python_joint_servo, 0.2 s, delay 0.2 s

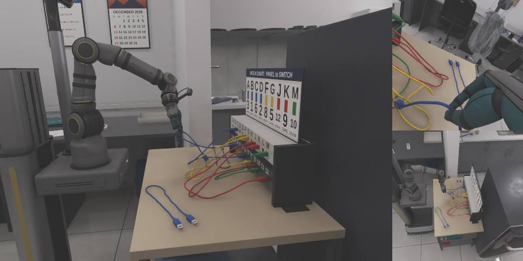R joints 36 -1 48 120 137 -70 -39, 411 -54 167, 30 -8 -95, -26 -97 0, 0, tips 13 33 104, 14 46 105, 5 37 58. Torso joints 484. Base. Camera 366 -1004 394, 10 97 -23, 99 -11 -3
arm.servo_j([0.635, -0.011, 0.837, 2.097, 2.394, -1.229, -0.675])
arm.gripper.move(0.000)
arm.move_thumb(0.013, 0.033, 0.104)
arm.move_index(0.014, 0.046, 0.105)
arm.move_middle(0.005, 0.037, 0.058)
torso.move(0.484)
base.move(0.000, 0.000, 0.000)

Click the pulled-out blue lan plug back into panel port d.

arm.move_thumb(0.013, 0.037, 0.103)
arm.move_index(0.014, 0.041, 0.103)
arm.move_middle(0.005, 0.037, 0.057)
